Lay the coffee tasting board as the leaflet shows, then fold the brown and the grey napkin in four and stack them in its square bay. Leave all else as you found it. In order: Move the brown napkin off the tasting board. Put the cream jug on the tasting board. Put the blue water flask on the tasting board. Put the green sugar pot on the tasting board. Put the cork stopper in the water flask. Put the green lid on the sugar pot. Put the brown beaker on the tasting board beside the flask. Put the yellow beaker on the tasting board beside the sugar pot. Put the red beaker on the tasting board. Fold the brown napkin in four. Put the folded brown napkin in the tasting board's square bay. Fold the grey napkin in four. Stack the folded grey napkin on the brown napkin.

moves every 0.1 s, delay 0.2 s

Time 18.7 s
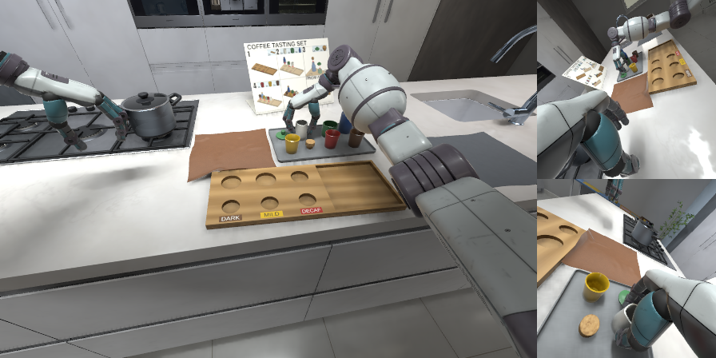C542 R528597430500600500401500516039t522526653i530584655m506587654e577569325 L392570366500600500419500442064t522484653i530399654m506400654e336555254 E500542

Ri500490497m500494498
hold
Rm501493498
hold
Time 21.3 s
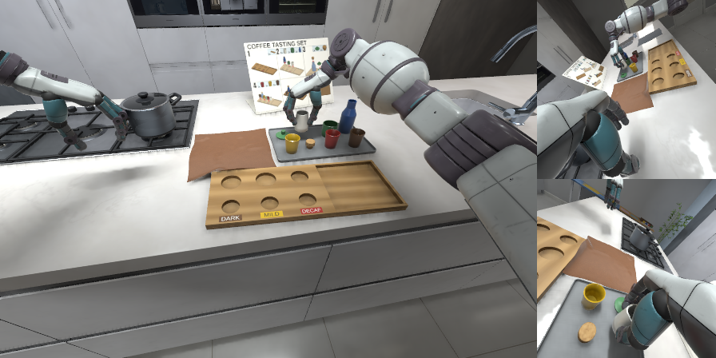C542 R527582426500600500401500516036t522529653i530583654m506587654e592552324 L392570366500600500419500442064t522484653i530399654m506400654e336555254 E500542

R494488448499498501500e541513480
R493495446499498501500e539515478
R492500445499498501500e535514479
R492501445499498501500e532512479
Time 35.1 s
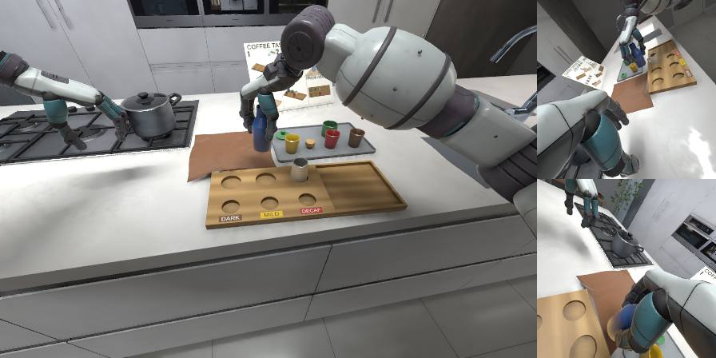C542 R488571377500600500427500568045t521523653i530585654m505590655e607554318 L392570366500600500419500442064t522484653i530399654m506400654e336555254 E500542

R458511468499496500500e477506510
R467520474499497501500e482512506
R477527482e489516502
R488528490500499500500
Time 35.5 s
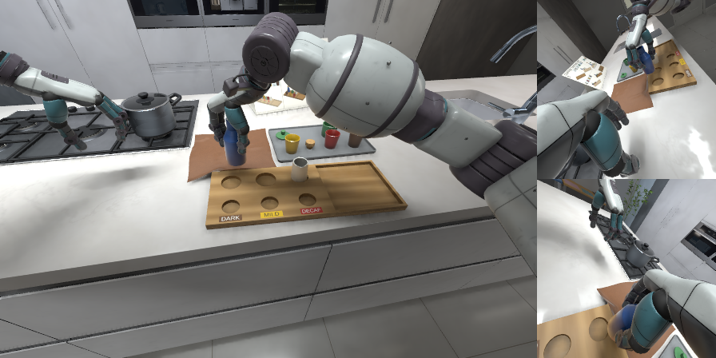C542 R471575364500600500423500564045t521523653i530585654m505590655e598556322 L392570366500600500419500442064t522484653i530399654m506400654e336555254 E500542

R495525495500499500500
R499515499
hold
R501500500
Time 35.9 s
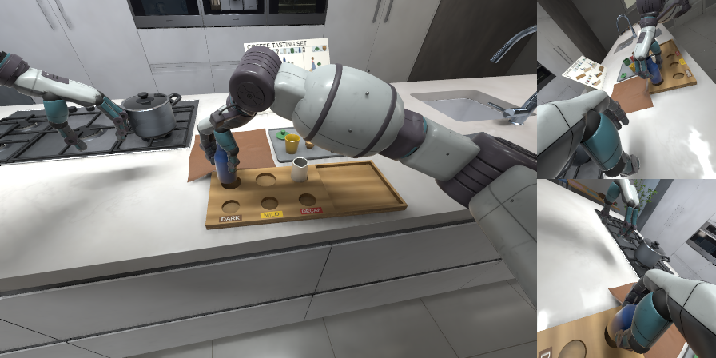C542 R468585361500600500422500563045t521523653i530585654m505590655e597562321 L392570366500600500419500442064t522484653i530399654m506400654e336555254 E500542

hold
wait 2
R500501500t502524495
R501503501
R502505501
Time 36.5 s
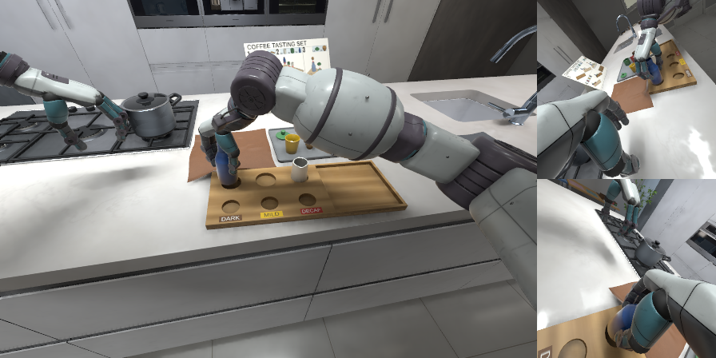C542 R468585361500600500422500563045t521523653i530585654m505590655e597562321 L392570366500600500419500442064t522484653i530399654m506400654e336555254 E500542

R502505501
R501504500
R500502500
R500502500
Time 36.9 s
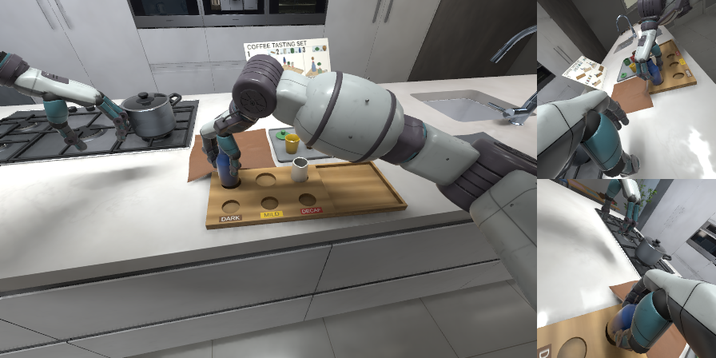C542 R468587362500600500422500563045t521523653i530585654m505589655e598563320 L392570366500600500419500442064t522484653i530399654m506400654e336555254 E500542

R500502500
R500502500
R500502500
R500503500
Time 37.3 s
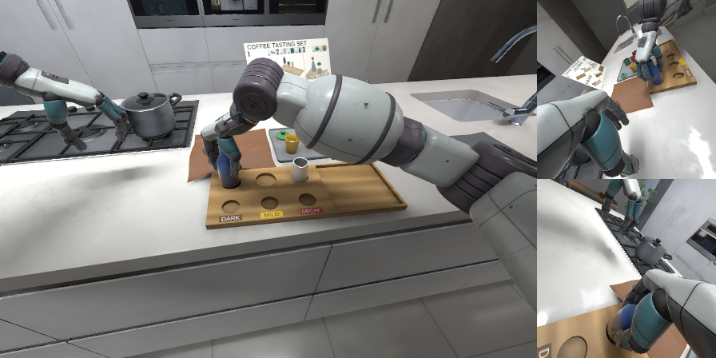C542 R469588362500600500422500563045t521523653i530585654m505589655e598564320 L392570366500600500419500442064t522484653i530399654m506400654e336555254 E500542

R500505499
R500506499
R500508500
R499509500
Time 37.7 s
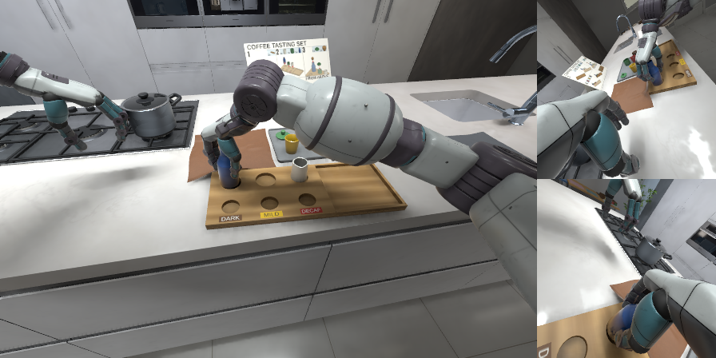C542 R469589362499600500422499563044t521522653i530585654m505589654e598565320 L392570366500600500419500442064t522484653i530399654m506400654e335555254 E500542

R499500501500500500500
R499498501
hold
hold
